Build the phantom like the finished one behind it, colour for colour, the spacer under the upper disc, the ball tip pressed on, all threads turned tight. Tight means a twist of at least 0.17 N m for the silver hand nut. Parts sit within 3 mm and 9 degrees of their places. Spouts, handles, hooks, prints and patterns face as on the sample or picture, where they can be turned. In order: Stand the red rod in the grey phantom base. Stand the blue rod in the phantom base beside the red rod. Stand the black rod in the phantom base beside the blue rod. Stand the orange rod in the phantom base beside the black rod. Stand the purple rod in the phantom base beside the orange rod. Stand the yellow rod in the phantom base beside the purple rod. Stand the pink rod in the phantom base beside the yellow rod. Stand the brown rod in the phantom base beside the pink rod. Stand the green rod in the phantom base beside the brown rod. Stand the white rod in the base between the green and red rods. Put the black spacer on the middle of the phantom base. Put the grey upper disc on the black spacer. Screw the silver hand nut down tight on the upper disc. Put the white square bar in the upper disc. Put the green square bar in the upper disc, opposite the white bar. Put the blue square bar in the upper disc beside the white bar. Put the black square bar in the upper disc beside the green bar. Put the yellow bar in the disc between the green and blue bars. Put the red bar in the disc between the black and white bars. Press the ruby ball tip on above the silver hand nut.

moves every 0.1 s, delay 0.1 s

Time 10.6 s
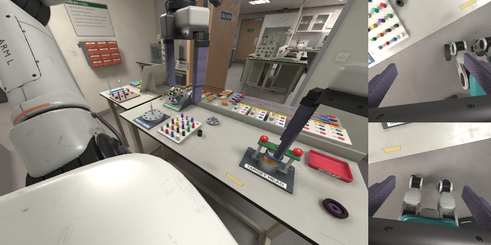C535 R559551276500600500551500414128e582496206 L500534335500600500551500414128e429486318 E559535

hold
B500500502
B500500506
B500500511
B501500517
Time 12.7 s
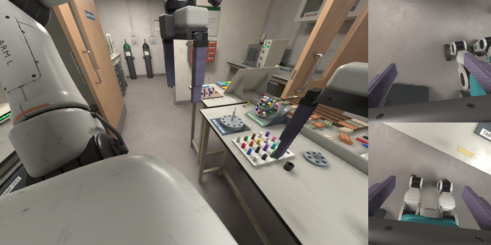C535 R558551277500600500551500414128e581496203 L499534335500600500551500414128e431486319 E559535

B502500581
B502500582
B502500583
B503500584
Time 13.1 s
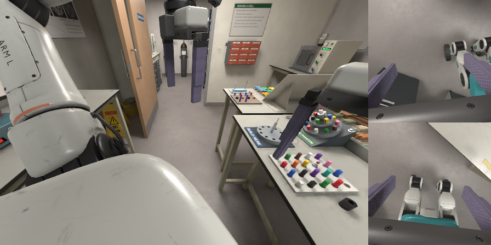C535 R558551277500600500551500414128e581496203 L499534335500600500551500414128e432486320 E559535

B503500583
B502500583
B502500582
B502500580
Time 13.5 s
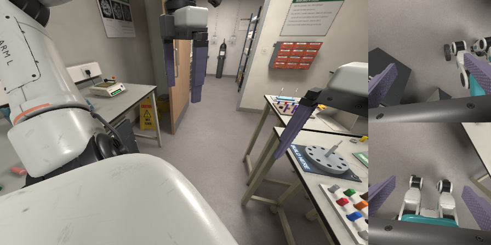C535 R558551277500600500551500414128e581496203 L499534335500600500551500414128e432486320 E559535

B502500579
B502500577
B502500575
B502501572
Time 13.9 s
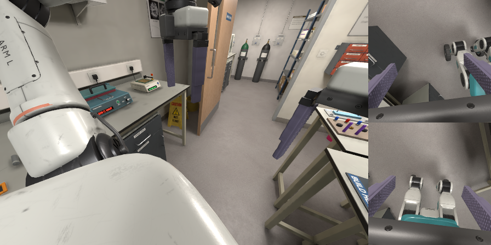C535 R558551277500600500551500414128e581496203 L499534335500600500551500414128e431486319 E559535

B502501569
B502500565
B502500561
B502500558
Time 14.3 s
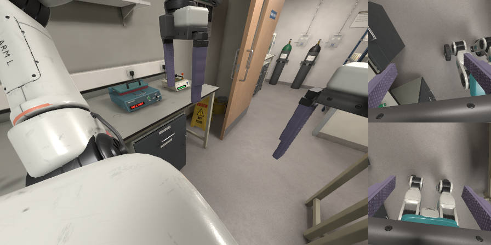C535 R558551277500600500551500414128e581496204 L499534335500600500551500414128e431486319 E559535

B501500554
B501500549
B501500545
L501500500 B501500540
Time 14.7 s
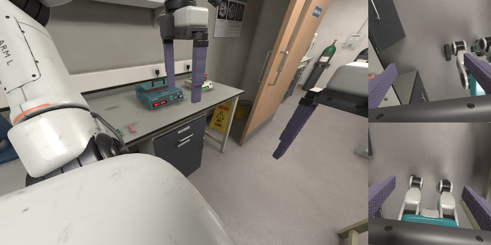C535 R558551277500600500551500414128e581496205 L499534335500600500551500414128e430486319 E559535

B501500535
B501500529
B501500524
R501500499 B500500519
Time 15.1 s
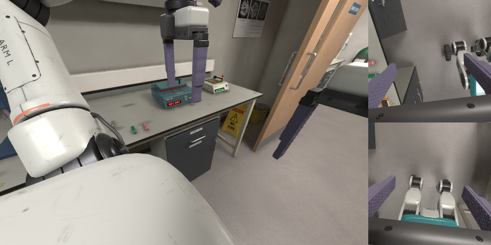C535 R558551277500600500551500414128e581496205 L499534335500600500551500414128e430486318 E559535

B500500514
L501500499 B500500508
B502500502
B510500500
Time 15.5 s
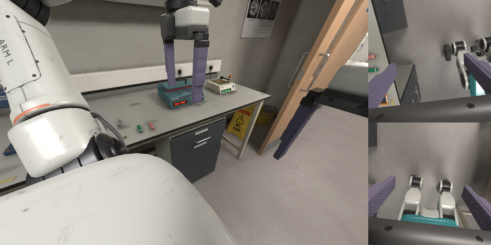C535 R559551276500600500551500414128e582496206 L500534335500600500551500414128e429486318 E559535

B522500500
B535500500
L502501502 B546500500
B554500501
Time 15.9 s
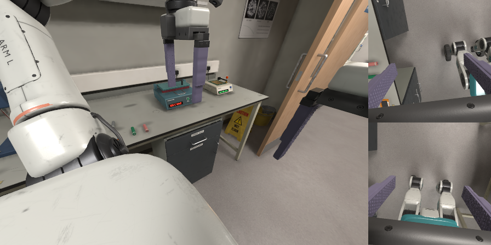C535 R559551276500600500551500414128e580496205 L500534335500600500551500414128e427486317 E559535

B559500501
B560500501
B557500501
B551500500
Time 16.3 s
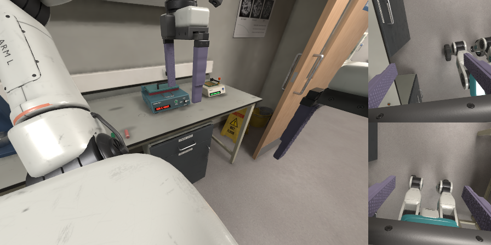C535 R559551276500600500551500414128e579496204 L499534335500600500551500414128e426486316 E559535

B543500500
B532500500
B519500501
hold
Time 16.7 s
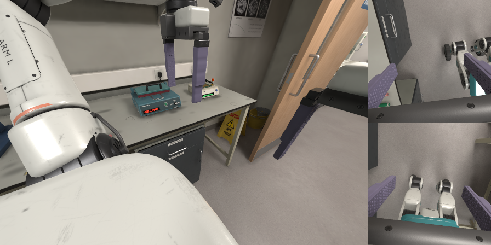C535 R558551276500600500551500414128e580496205 L499534335500600500551500414128e428486317 E559535

hold
hold
hold
hold
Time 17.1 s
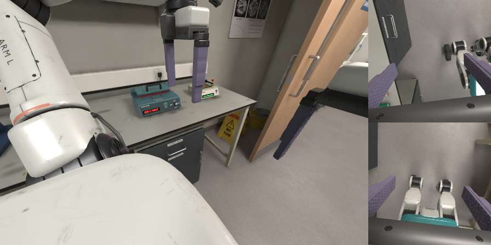C535 R558551276500600500551500414128e582496206 L500534335500600500551500414128e429486318 E559535

hold
hold
hold
B501500496
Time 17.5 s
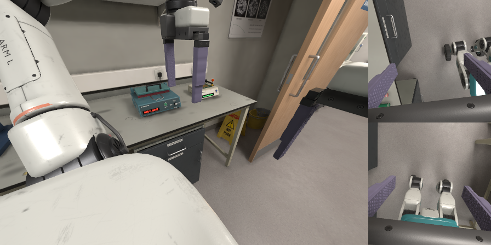C535 R559551276500600500551500414128e582496206 L500534335500600500551500414128e429486318 E559535

B502500489
B503500483
B505500477
L501500500 B506500470
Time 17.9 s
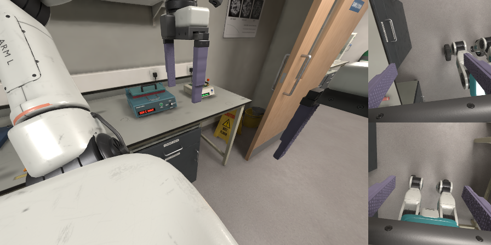C535 R559551276500600500551500414128e582496207 L500534335500600500551500414128e428486317 E559535

B507500464
B509500459
B510499453
R501500500 B511499448
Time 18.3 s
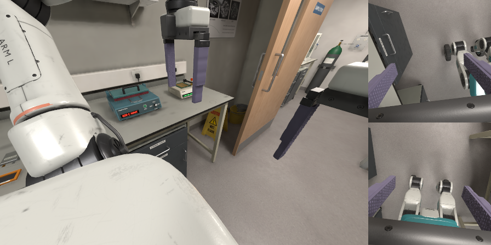C535 R559551276500600500551500414128e582496207 L500534335500600500551500414128e427486317 E559535

R501500499 B511499443
B512499438
L501500500 B513499434
B514500431
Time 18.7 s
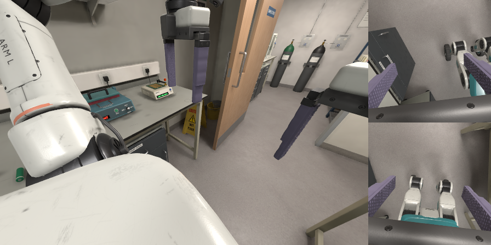C535 R559551276500600500551500414128e582496208 L500534335500600500551500414128e426486316 E559535

B515499428
B516499425
B516499422
B516499420
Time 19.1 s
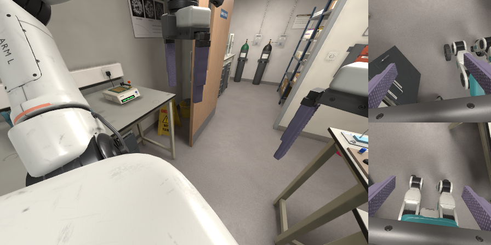C535 R559551276500600500551500414128e581496208 L500534335500600500551500414128e426486316 E559535

R500500499 B516499419
B517499418
B517498417
B517498417
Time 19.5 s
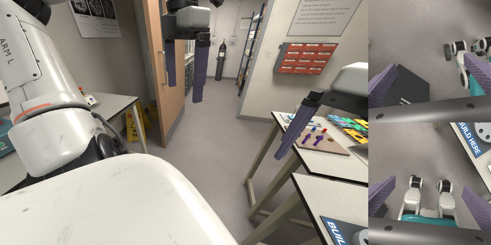C535 R559551276500600500551500414128e582496208 L500534335500600500551500414128e426486315 E559535

B517499418
B516499420
B516499422
B516499423
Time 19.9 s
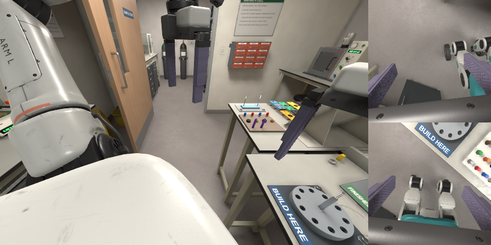C535 R559551276500600500551500414128e582496208 L500534335500600500551500414128e426486315 E559535

B515499425
B514499429
B514499433
B513499437
